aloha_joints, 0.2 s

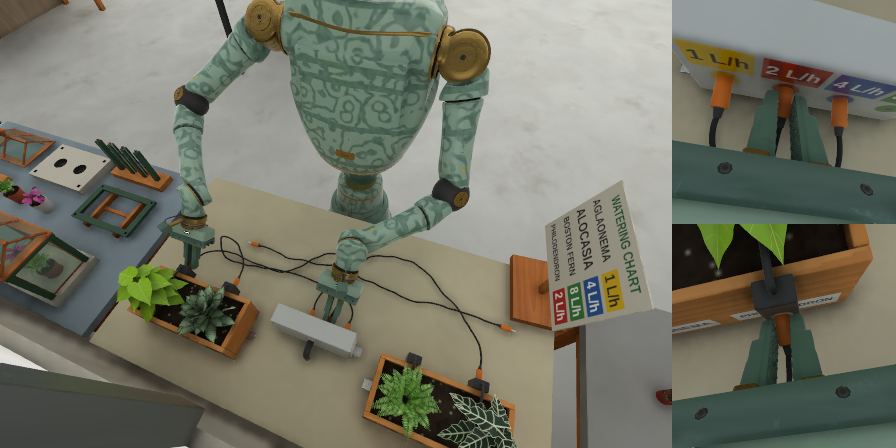R joints 44 47 -66 85 43 -51 -117, 568 -316 86, 63 1 -78, 3 -100 1, 13. L joints 30 17 -53 80 15 -64 -106, 556 116 54, 71 -4 -71, -2 -100 3, 12. Torso joints 474. Base. Camera 765 260 902, -49 -24 -84, -38 92 -4
[0.531, 0.302, -0.920, 1.401, 0.257, -1.120, -1.849, 0.11, 0.775, 0.829, -1.160, 1.480, 0.756, -0.896, -2.040, 0.11, 0.474, 0.000, 0.000, 0.000]

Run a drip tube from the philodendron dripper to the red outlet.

[0.530, 0.303, -0.919, 1.404, 0.259, -1.123, -1.850, 0.28, 0.774, 0.829, -1.160, 1.481, 0.755, -0.895, -2.040, 0.28, 0.474, 0.000, 0.000, 0.000]
